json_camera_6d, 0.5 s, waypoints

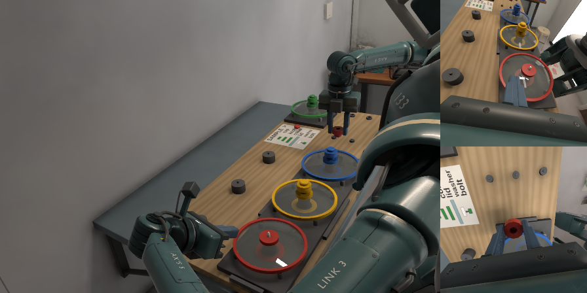R 362 -51 1099, 12 87 48, 86 15 -48, 34. L 24 180 752, 68 14 72, 67 28 -69, 0. Base. Camera 1478, -12 -87 -48
{"right": {"position": [0.362, -0.051, 1.099], "rotation": [0.491, -0.474, 0.731, 0.864, 0.152, -0.481], "gripper": 0.034}, "left": {"position": [0.024, 0.180, 0.752], "rotation": [0.298, -0.949, -0.104, 0.667, 0.285, -0.689], "gripper": 0.000}, "base": [0.000, 0.000, 0.000]}

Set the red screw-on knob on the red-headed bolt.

{"right": {"position": [0.303, -0.040, 1.010], "rotation": [0.136, -0.501, 0.855, 0.984, -0.036, -0.177], "gripper": 0.000}, "left": {"position": [0.024, 0.180, 0.752], "rotation": [0.298, -0.949, -0.104, 0.667, 0.285, -0.689], "gripper": 0.000}, "base": [0.000, 0.000, 0.000]}
